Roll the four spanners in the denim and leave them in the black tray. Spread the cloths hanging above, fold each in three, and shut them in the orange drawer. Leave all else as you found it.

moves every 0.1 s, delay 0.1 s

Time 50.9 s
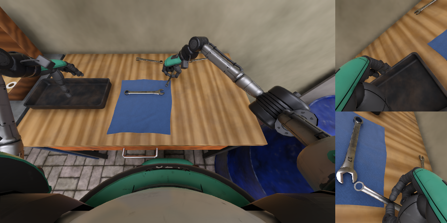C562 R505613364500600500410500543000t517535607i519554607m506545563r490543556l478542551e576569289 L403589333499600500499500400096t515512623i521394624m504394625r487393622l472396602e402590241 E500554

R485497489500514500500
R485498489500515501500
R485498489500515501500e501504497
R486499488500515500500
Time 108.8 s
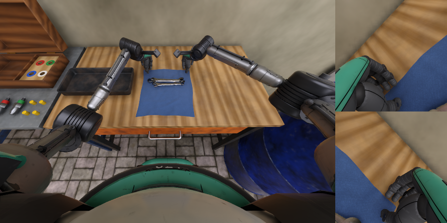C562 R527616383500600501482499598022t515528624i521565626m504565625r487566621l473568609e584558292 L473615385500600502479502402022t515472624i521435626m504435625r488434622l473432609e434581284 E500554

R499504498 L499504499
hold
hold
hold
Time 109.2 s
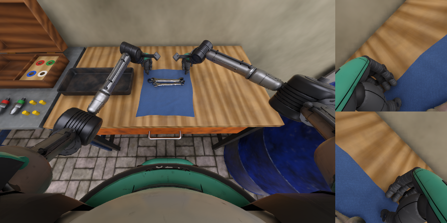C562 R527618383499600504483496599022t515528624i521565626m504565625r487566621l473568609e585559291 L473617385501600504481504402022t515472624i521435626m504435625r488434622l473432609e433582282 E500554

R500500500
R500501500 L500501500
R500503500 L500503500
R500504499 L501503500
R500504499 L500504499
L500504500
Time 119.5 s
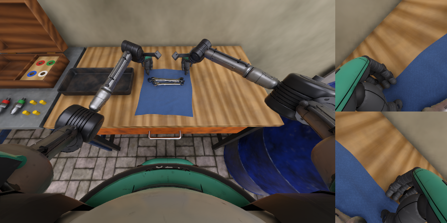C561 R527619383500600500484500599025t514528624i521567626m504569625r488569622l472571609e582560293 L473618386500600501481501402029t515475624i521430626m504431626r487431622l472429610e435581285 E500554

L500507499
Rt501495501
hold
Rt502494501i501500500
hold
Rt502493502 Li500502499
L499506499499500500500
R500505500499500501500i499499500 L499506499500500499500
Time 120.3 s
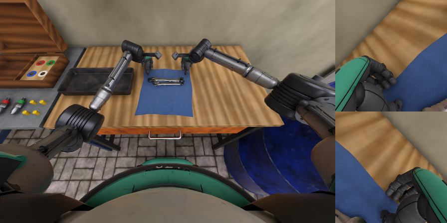C561 R527619383500600500484500599027t515527624i522569626m504569625r488569622l472571609e582559293 L473618386500600501481501402028t515475624i521432625m504432625r487431622l472429610e435581285 E500554

Rt502493501 L499506499501499499500
Rt502493501 Li500499501
R500506499
Lm499500500
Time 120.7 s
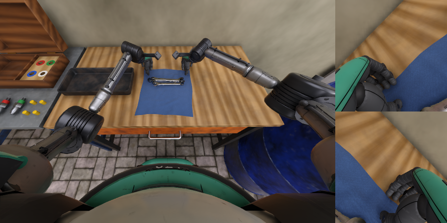C561 R527619384499600499484501599028t515525625i521568626m504569625r488569622l472571609e582559293 L473618386501600502482502402027t515474624i521433625m504431626r487431622l472429610e434582284 E500554

hold
Rt501494500
Li500499500
hold
Lm501500500
hold
Rt501496501 Lm500501500l500501500
R500506499 L500506499t500498500i500502500r500505500l500505500
R500506498t501495501i500499500m500499500r500499500 L500506498t500492498i500505499m500502499r500506500l500506500
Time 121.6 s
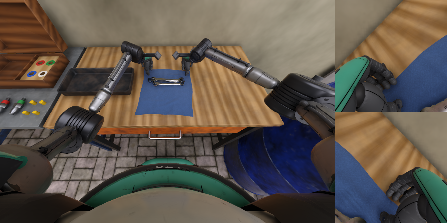C561 R527619383499600499484501599030t515524624i521568626m504569625r488569622l472571609e582559293 L473618386501600502482502402027t515474624i521432625m504432625r487432622l472430610e434582284 E500554

R501506497t500503501i500496500m500496500r500496500l500496500 Lt501483496i499509498m500505499
R501506497m500495500r500495500 L499506498t503475492i499512496m501507498
R501506497t500504500i500495500m500495500r500495500l500495500 L499505497t503475490i499514496m500508498r500502500l501502500
R501506498t500501500i500498500m500499500r500496500l500496500 L499504497t502484493m500506499r500503500l501503500
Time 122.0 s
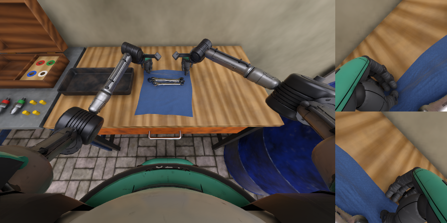C561 R527619382499600499484501599022t515527625i521565626m504564626r488565622l472567609e583560292 L473618385501600502482502402000t517454619i520443623m504439623r487437622l472435610e434582283 E500554

Rt501513497i500492498m500497499r500494500l500493500 L499504498t501493497r500504500l500504500
R500501501t502522493i500487496m500494498 L500501501500500500500t499518507i501495503m500496503r500498500l500498500
Rt503525491i499486495m500493497r500496500 Lt499509505i501499501m500497502r500503500l500503500
Rm500494498r500497500l500497500 Lt500497499i500503499m500501500
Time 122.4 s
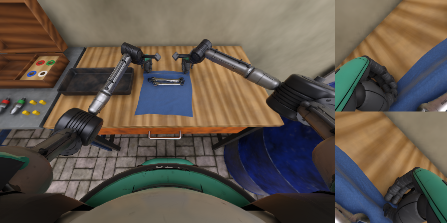C562 R527619382500600499484501599000t516544620i521555623m504559624r488559622l472560609e583560292 L473618384501600503482503402003t516459622i521442624m504441624r487439622l472437610e434583283 E500554

Ri499492497m500496499r500497500l500497500 Lt502482493i500508497m500505498r500505500l500505500
hold
Rt500484505i501507502m500507502r500505500l500504500 Lt501493497i500505499m500502500
Rr500507500l500507500 Lt499517505i500493502m500493503r500493500l501494499
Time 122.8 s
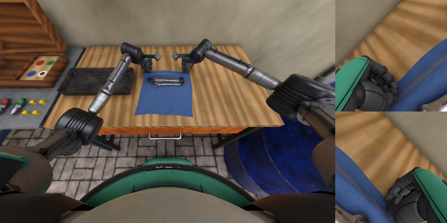C562 R527619382500600499484501599000t515547619i520555624m504555623r488556622l472557609e583560292 L473618384501600503482503402000t516452620i521444624m504445623r487444622l472442610e434583282 E500554

Rm500506502l500507500 Li499492502
Ri500504501 Li499491502l500494500
Ri500503501 Li500493502m500496501
Lt500505501m500496501
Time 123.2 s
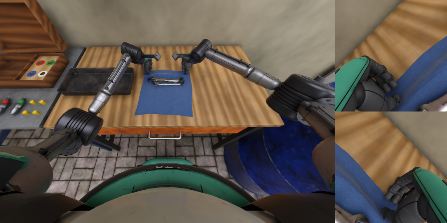C562 R527619382500600499484501599015t515532624i521561625m504562625r488562622l472565609e583560292 L473618384501600503482503402011t515465624i520438625m504440625r487437622l473436609e434583283 E500554

Rt500497500i500505500m500504500r500503500l501503500 Lt500508501i500493501m500495501r500498500l500498500
R500502500t500491500i500512500m500509500r500509500l501508500 Lt500515501i500487501m500489501r500493500l500493500
Rt500488500i500517499m500511500r500509499l500511500 L500503499499500500500t500521500i500480500m500483500r500490500l500490500
R500503499t500489501i500516500m500510501r500509500 Lt500521500i500482500m500484500r500491500l500491500
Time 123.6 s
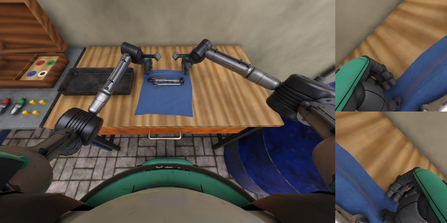C562 R527619382500600499484501599026t515527624i521568625m504568625r488568622l473571609e583560292 L473618385501600503482503402025t515471624i520431626m504432625r487432622l472430609e434583283 E500554

Rt499492501i501511500m500507501r500505500l500504500 L500504498t500517500i500493500m500495500
R500503499t499493501i500499501m500506501 L500503498499500500500t500511500i500504500m500503500
R501503498499500500500t500493501i500494501m500502500 Lt500506500i500507500
Rt500494500i500494500m500499500 L499503499499500500500t500503500m500503500
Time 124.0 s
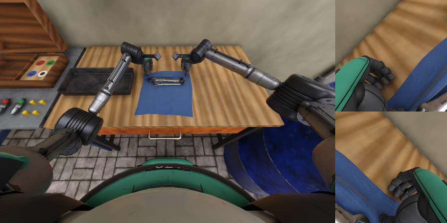C562 R527619382499600499484501599042t515520624i521579625m504576626r488575622l472577609e583560292 L473618384501600501482502402051t515489624i521422626m504423625r487425622l472424609e434583283 E500554

R501504498t500494500m500498500 L500503498t500500501i501503500m500502500
Ri500498500 L500503498499500501500t500498501i501503500
R500503498t499497500m500498500 L500504498t500497501
Rt499498500 Lt500496500
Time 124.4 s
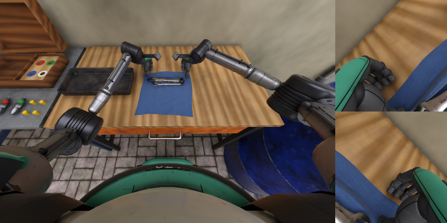C562 R527619381499600499484501599044t515517624i521575625m504576625r488575622l472577609e584560292 L473618384500600501482501402047t515487624i521425626m504426625r487425622l472424609e434582283 E500554

Rm500498500 Lt500495500i500502499
R500504499t499500501m500499500 Lt500495500
L499503500t500494500
Rm500501500 Lt500494500i500499500
Rt499500500 Lt499494500
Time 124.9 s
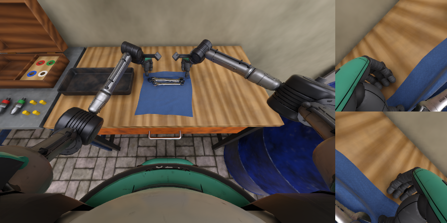C561 R527619381499600499484501599041t515518625i521574626m504574625r488575622l472577609e584560292 L473618383500600500482500402042t515484625i521427625m504426625r487425622l472424609e434582283 E500554

Lt499495500
L500503500t499495500
Rt499500500
hold
Rt500501500
L500504501499500500500
